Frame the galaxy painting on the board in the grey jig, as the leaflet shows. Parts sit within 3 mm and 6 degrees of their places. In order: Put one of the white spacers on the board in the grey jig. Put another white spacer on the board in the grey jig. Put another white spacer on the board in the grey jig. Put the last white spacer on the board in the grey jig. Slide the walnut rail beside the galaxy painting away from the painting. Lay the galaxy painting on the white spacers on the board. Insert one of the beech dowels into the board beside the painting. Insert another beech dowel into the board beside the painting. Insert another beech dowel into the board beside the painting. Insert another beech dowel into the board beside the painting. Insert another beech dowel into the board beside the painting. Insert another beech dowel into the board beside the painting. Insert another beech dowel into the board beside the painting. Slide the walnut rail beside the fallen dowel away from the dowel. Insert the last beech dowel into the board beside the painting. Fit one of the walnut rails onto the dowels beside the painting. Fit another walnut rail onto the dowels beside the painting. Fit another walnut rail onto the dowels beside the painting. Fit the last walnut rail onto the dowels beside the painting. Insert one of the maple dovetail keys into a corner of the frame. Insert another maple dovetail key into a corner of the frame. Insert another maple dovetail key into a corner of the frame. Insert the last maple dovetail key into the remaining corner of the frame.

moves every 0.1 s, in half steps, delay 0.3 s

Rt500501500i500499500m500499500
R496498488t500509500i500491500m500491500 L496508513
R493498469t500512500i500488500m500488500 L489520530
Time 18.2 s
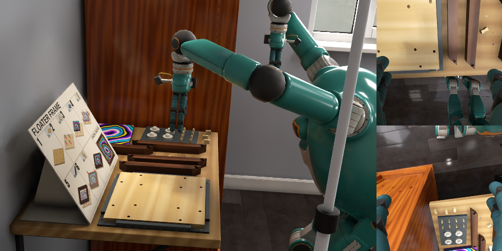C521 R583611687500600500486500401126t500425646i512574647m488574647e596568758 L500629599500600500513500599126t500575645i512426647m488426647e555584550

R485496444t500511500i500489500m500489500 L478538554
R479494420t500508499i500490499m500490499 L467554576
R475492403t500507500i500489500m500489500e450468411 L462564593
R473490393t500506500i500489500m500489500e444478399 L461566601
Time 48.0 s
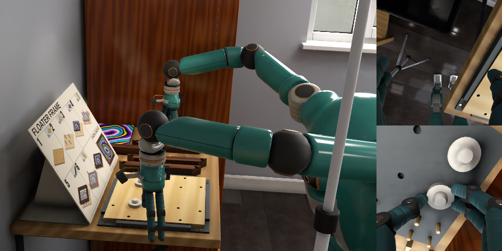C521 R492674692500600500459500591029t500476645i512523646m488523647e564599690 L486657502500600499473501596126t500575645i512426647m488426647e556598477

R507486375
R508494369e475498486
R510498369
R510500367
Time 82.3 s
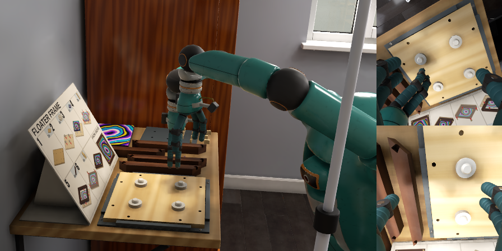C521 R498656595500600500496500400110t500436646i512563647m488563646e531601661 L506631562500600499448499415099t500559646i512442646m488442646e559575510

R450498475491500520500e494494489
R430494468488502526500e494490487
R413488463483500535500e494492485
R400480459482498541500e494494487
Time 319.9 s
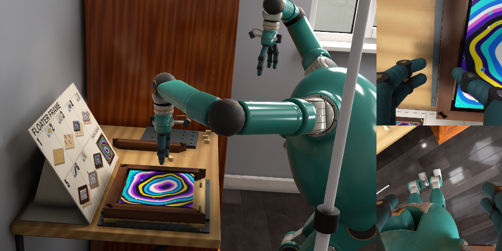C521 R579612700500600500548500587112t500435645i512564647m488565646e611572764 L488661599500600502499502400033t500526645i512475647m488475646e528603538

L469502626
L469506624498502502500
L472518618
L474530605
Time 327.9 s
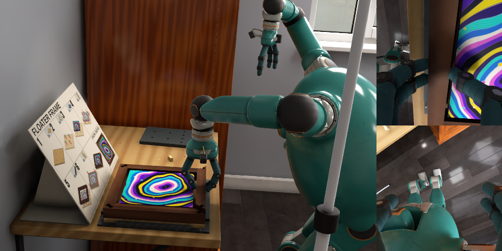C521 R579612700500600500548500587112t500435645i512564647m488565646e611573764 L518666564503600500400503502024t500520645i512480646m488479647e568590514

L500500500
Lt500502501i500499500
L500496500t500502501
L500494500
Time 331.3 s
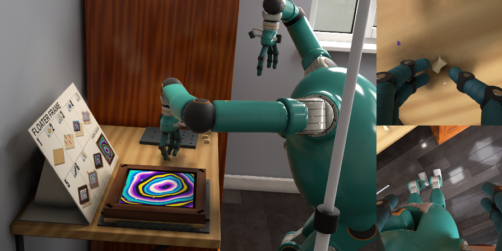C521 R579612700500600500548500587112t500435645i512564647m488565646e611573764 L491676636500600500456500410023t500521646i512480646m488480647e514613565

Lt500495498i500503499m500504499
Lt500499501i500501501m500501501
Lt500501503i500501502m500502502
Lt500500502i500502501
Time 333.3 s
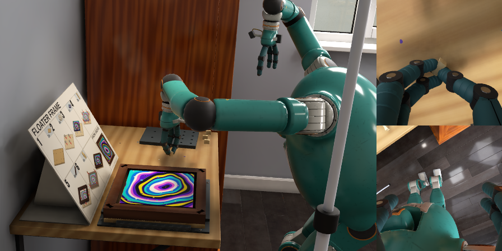C521 R579612700500600500548500587112t500435645i512564647m488565646e611573764 L491670634500600500457500410000t500506645i512490647m488498645e514612564

L456478385497490505500
L455492381497490505500
L455498380497490505500
L455500380497490505500
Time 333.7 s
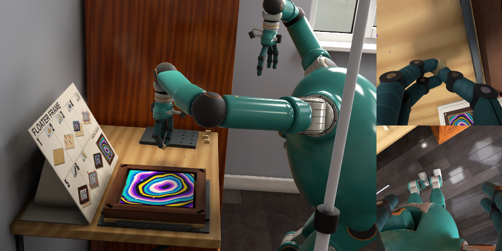C521 R579612700500600500548500587112t500435645i512564647m488565646e611573764 L484658616498600499461498408000t500506645i512491647m488498645e519605553

L455500381495490505500
L455500381495490505500i500514494m500503499
L455500381495490505500
L455500381497490507500
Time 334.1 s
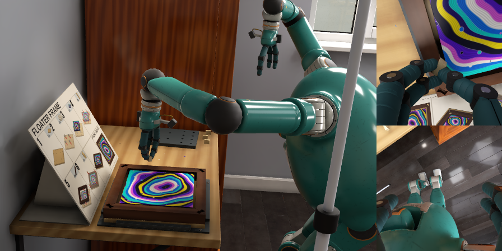C521 R579612700500600500548500587112t500435645i512564647m488565646e611573764 L475657590494600496469495405000t500506645i512491647m488498645e528603539

L455502381497490505500
L455502381497490505500e512494488
L456506385497492505500
L459510393497494505500
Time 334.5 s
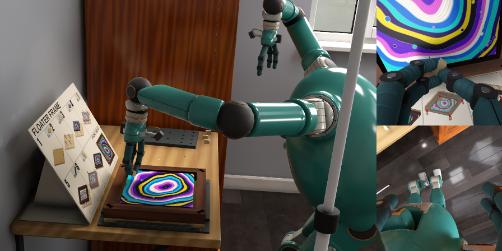C521 R579612700500600500548500587112t500435645i512564647m488565646e611573764 L466657564491599493476491403000t500506645i512491647m488498645e534602531

L472522421496496503500
L482526452
L491518479498498500500i500514493m500502500
hold
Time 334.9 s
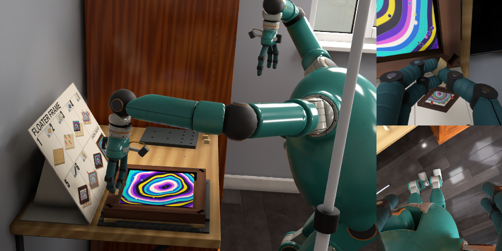C521 R579612700500600500548500587112t500435645i512564647m488565646e611573764 L458659542490599491481489402000t500506645i512491647m488498645e536603529

hold
hold
L499506496511498494500
L497512494520496487500
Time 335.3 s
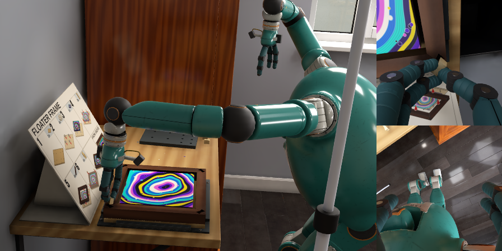C521 R579612700500600500548500587112t500435645i512564647m488565646e611573764 L455662536490599490483488402000t500507645i512491646m488498646e535604530

L497514496517498489500
L498510500
hold
L502502502
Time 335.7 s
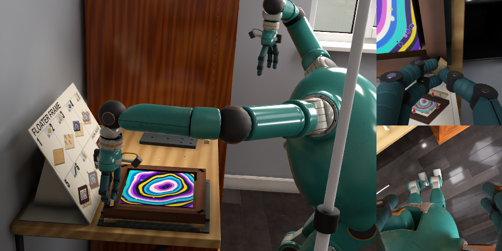C521 R579612700500600500548500587112t500435645i512564647m488565646e611573764 L455664535495600499484498401000t500507645i512491646m488498646e533606532

L502502502
hold
L500502498505500495500
L498504498509500491500
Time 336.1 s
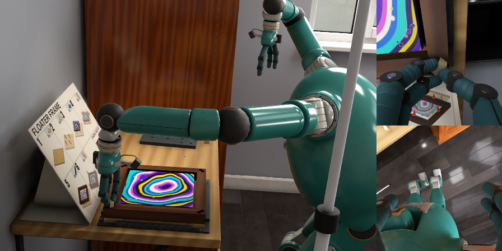C521 R579612700500600500548500587112t500435645i512564647m488565646e611573764 L455665535496600500484499401000t500507645i512491646m488498646e532607532

L498504498
L500502500502500498500
hold
hold
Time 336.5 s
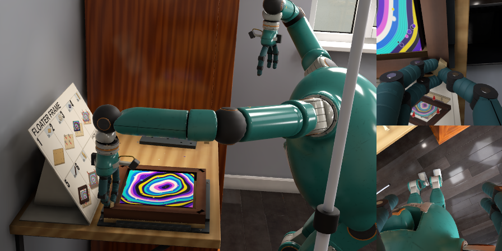C521 R579612700500600500548500587112t500435645i512564647m488565646e611573764 L455665535500600504484504401000t500507645i512491646m488498646e530608534

Lt500492497i500511495m500501500
L500500500t500497499i500504499m500501500
Lt500501500i500499500m500499500
Lt500502500i500498500m500498500
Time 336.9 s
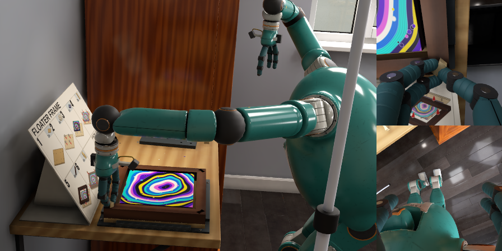C521 R579612700500600500548500587112t500435645i512564647m488565646e611573764 L455665535500600504484504401000t500507645i512491646m488498646e530608535

Lt500503500i500497500m500496500
Lt500504499i500496499m500495500
Lt500508500i500494499m500487500
Lt500508501i500494500m500487501
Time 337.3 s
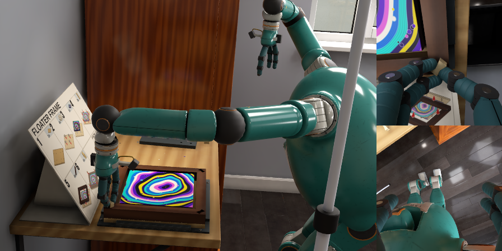C521 R579612700500600500548500587112t500435645i512564647m488565646e611573764 L455665535500600504484504401000t500508645i512489647m488497646e530608535

Lt500505501i500498500m500492501
Li500501501
Li500502500
Lm500501500
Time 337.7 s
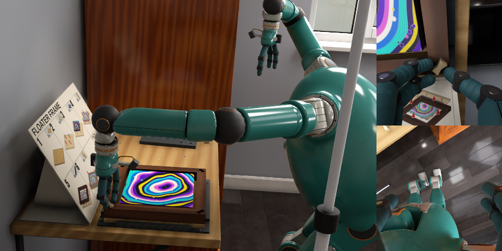C521 R579612700500600500548500587112t500435645i512564647m488565646e611573764 L455665535500600504484504401014t500516645i512483646m488486646e530608535

Lt500499500
hold
L500496500
L500490500
L500484500
L500488500
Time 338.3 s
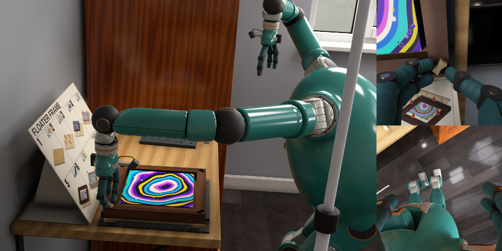C521 R579612700500600500548500587112t500435645i512564647m488565646e611573764 L455665535500600504484504401014t500516646i512485647m488485646e530608535

hold
hold
hold
L500492500
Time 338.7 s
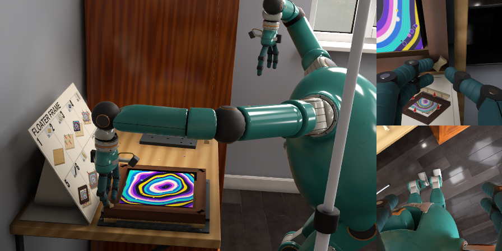C521 R579612700500600500548500587112t500435645i512564647m488565646e611573764 L455663535500600504484504401013t500516645i512485647m488485646e530607535

L503484506500502500500
L515474528500510500500
L529468558500518500500
L544472586500528500500
L555484605500538500500
L560496614500544500500
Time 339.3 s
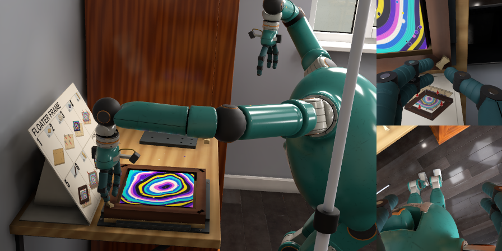C521 R579612700500600500548500587112t500435645i512564647m488565646e611573764 L456660538500600504481504402013t500516645i512485647m488485646e531606534

L561500616500550500500
L561500616500554498500e495488509
L561500616500556498500e486492516
L559500616500560500500
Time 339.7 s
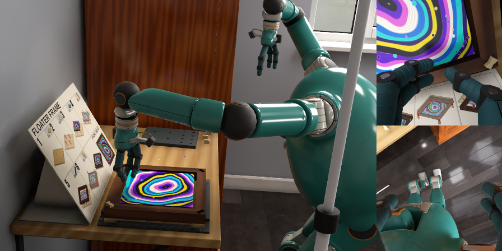C521 R579612700500600500548500587112t500435645i512564647m488565646e611573764 L467656559500600503456503410013t500516645i512485647m488485646e536602529

L561502616500564500500
L561500616500564500500
L558500614500564500500
L558500614500566500500
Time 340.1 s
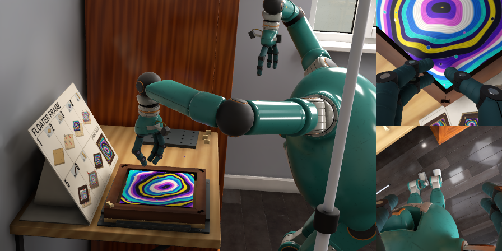C521 R579612700500600500548500587112t500435645i512564647m488565646e611573764 L480656584501600502423502436013t500516645i512485647m488485646e533601532

L558500614500566500500e456504570
L560500614500566500500
L560500614500564500500
L560500614500564500500
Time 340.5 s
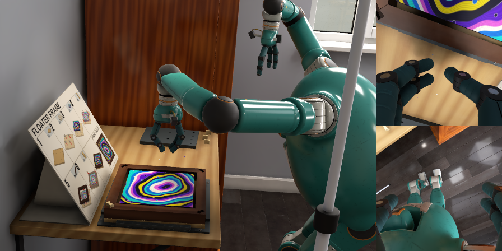C521 R579612700500600500548500587112t500435645i512564647m488565646e611573764 L492656609501600500402501480013t500516645i512485647m488485646e525604543

L559500616502562500500
L558502614502558500500
L558502614500554500500e485498610
L560508614500552500500e494498614
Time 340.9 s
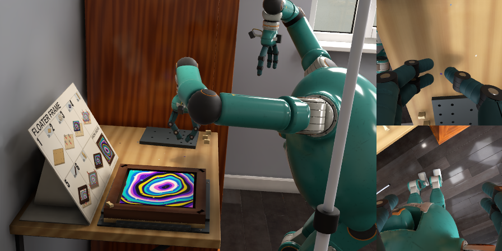C521 R579612700500600500548500587112t500435645i512564647m488565646e611573764 L505656634501600499404501529013t500516645i512485647m488485646e516605562

L558516612502548502500e501508613
L554540601502542500500
L545556584502534500500
L526562553502524500500
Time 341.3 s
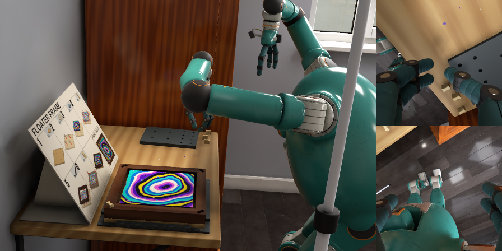C521 R579612700500600500548500587112t500435645i512564647m488565646e611572764 L516656656500600499421501562013t500516645i512485647m488485646e512606586

L512554522502514502500
L503532506500506502500
L502512500500502500500
hold
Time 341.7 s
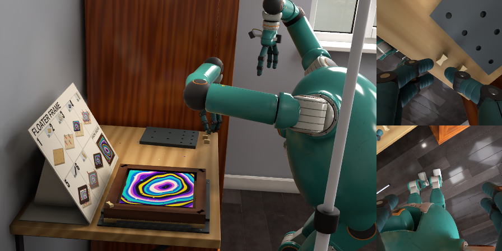C521 R579612700500600500548500587112t500435645i512564647m488565646e611572764 L527667677500600499444501583013t500516645i512485647m488485646e513612605

hold
L498510500
L498520500500502500500
L498526500
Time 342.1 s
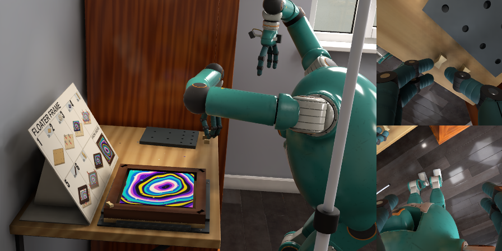C521 R579612700500600500548500587112t500435645i512564647m488565646e611572764 L527672678500600499446501584013t500516645i512485647m488485646e513614605

L500522500
L500514500
hold
hold
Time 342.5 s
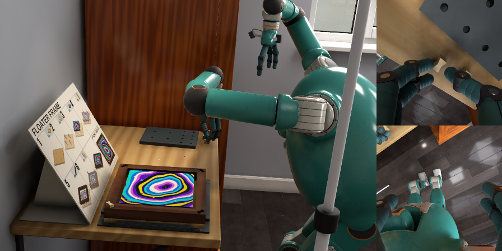C521 R579612700500600500548500587112t500435645i512564647m488565646e611572764 L527675678500600499447501585013t500516645i512485647m488485646e513616605

hold
Lt500495500i500505500m500505500
hold
Lt500495500i500505500m500505500
Lt500495500i500505500m500505500
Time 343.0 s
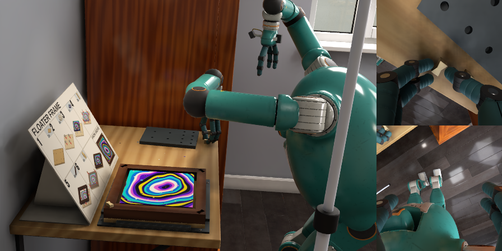C521 R579612700500600500548500587112t500435645i512564647m488565646e611572764 L527677678500600499447501585013t500516645i512485647m488485646e514617606

Lt500495500i500505500m500505500
Lt500499500i500502500m500505500
Lt500497498i500503498m500501499
Lt500493496i500506497m500503498
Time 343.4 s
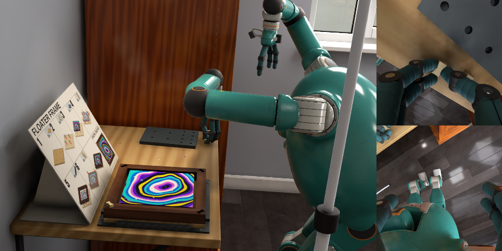C521 R579612700500600500548500587112t500435645i512564647m488565646e611572764 L527677678500600499447501585002t500510646i512490647m488491647e514617605

Lt500488494i500510495m500506496
Lt500488494m500507496
L500496500i500511495m500506497
L500490500m500504498
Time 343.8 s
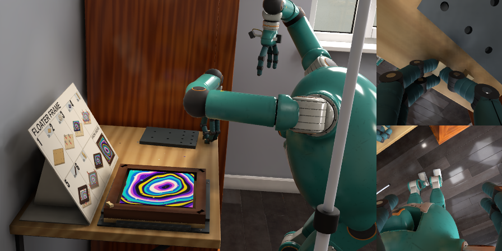C521 R579612700500600500548500587112t500435645i512564647m488565646e611572764 L527677678500600499447501585000t500508645i512490647m488495645e514617605

L500480498t500491496i500512495
L500472498502498500500m500503499
L490454487502494500500
L475432469502488500500
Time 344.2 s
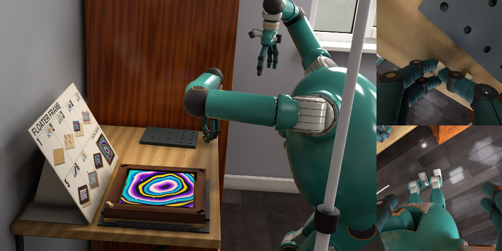C521 R579612700500600500548500587112t500435645i512564647m488565646e611572764 L527676678500600499447501585000t500506644i512490646m488497644e513617605

L454426449502482500500
L434444425504478499500
L421468409504476499500
L418486403504472499500
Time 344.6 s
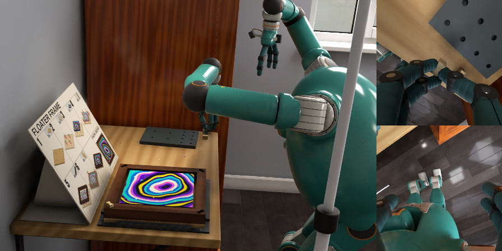C521 R579612700500600500548500587112t500435645i512564647m488565646e611572764 L523664674500600501442499581000t500506644i512491646m488497644e513611601

L418496403504470501500
L416500404504468501500
L416502404504468501500
L416500404507468503500
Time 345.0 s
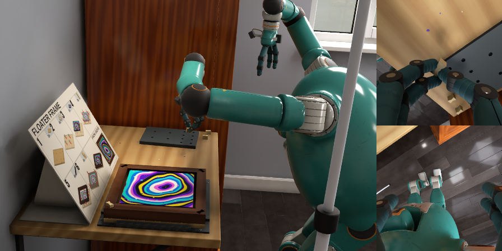C521 R579612700500600500548500587112t500435645i512564647m488565646e611572764 L507657654499600505427496568000t500506644i512491646m488497644e512608581

L416500404507468503500
L418500403505468503500e526494433
L418500403503470504500e526490443
L416502404503472504500e522494456
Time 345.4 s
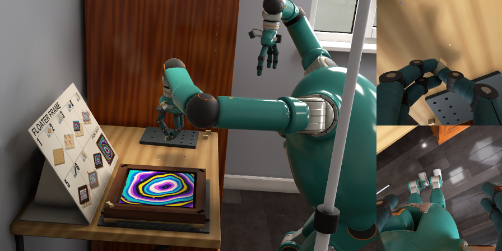C521 R579612700500600500548500587112t500435645i512564647m488565646e611572764 L489657633496600509413493549000t500506644i512491646m488497644e516608561

L418504405503474504500
L421508409502478502500
L434516425502484502500i500513494
L456526450500490502500
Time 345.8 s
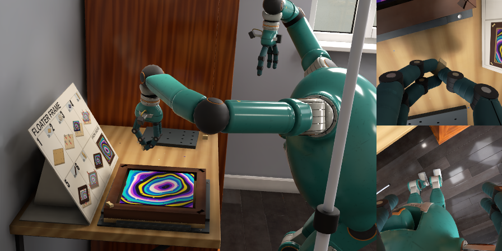C521 R579612700500600500548500587112t500435645i512564647m488565646e611573764 L471658612492599510405490528000t500506644i512491646m488497644e521607549

L478524473500494502500
L493512491
hold
hold
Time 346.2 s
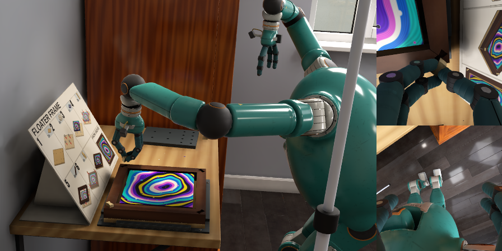C521 R579612700500600500548500587112t500435645i512564647m488565646e611573764 L459662598491599511402489518000t500506644i512491646m488497644e523609545

hold
L496506503493500491500
L494510503485498484500
L495512505488498488500
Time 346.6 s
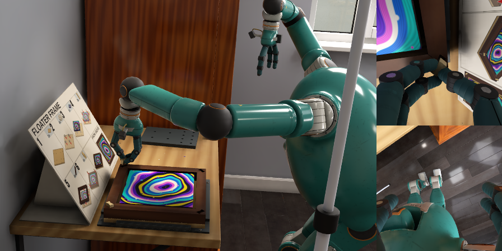C521 R579612700500600500548500587112t500435645i512564647m488565646e611573764 L459663597490599511402488517000t500507644i512491646m488497644e523609545

L498508502
L502504500
L502502498
L502502498
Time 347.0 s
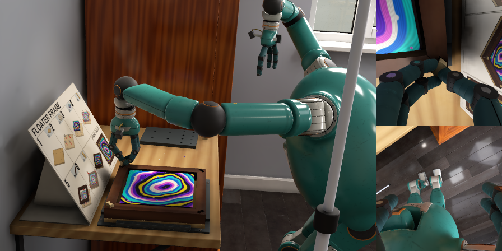C521 R579612700500600500548500587112t500435645i512564647m488565646e611573764 L458665598498600504401497517000t500507644i512491646m488497644e519610551

L502502498
L500504500495500497500
L496504503491500491500
hold
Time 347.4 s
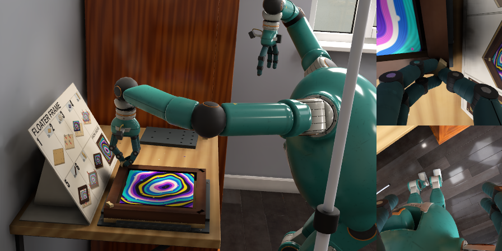C521 R579612700500600500548500588112t500435645i512564647m488565646e611573764 L458665597498600504401497517000t500507644i512491646m488497644e519611551

hold
hold
hold
Lt500493497i500510495m500502499
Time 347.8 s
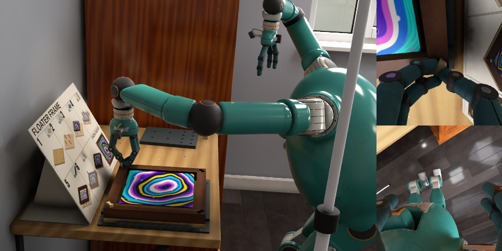C521 R579612700500600500548500587112t500435645i512564647m488565646e611573764 L458666597502600500401502517000t500506644i512491646m488497644e518611554

Lt500498499i500504499m500501500
Lt500501500i500499500m500499500
Lt500502500i500498500m500498500
Lt500503500i500497500m500496500
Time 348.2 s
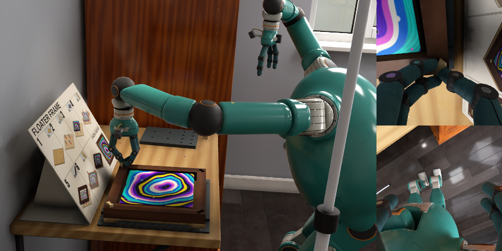C521 R579612700500600500548500587112t500435645i512564647m488565646e611573764 L458666597502600500401502517000t500507644i512491646m488497644e518611554

Lt500504500i500496500m500495500
Lt500506500i500495500m500492501
Lt500506501i500497500m500493502
Li500499500m500494502
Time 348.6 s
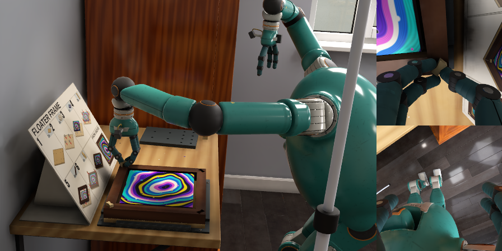C521 R579612700500600500548500587112t500435645i512564647m488565646e611573764 L458666597502600500401502517001t500509645i512488647m488495644e518611554

hold
hold
hold
Lm500499500
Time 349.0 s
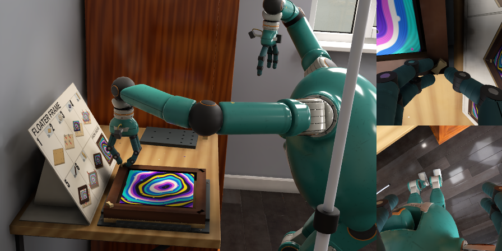C521 R579612700500600500548500587112t500435645i512564647m488565646e611573764 L458666597502600500401502517012t500515645i512484647m488487646e518611554

hold
L500496500
L500490500
L500484500
L500488500
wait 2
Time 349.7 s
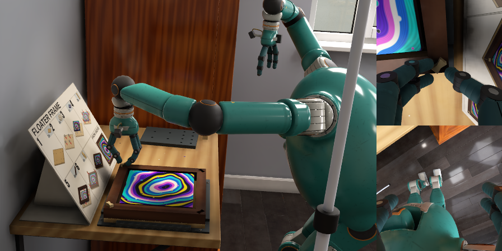C521 R579612700500600500548500587112t500435645i512564647m488565646e611573764 L458664597502600500401502517014t500516646i512485647m488485647e518611554

L500492500
L503484504
L518474524500504500500
L538470549500510500500
L556474574500514500500
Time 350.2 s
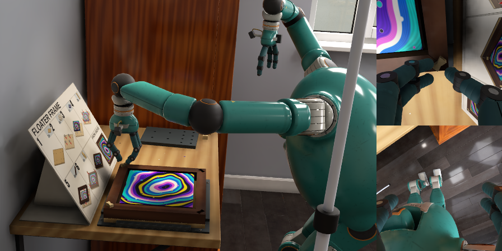C521 R579612700500600500548500587112t500435645i512564647m488565646e611573764 L458662597502600500401502517014t500516646i512485647m488485647e518610555

L569486592500518500500
L576494599500522500500
L576498599500524500500e488494538
L577500601500526500500e487494547
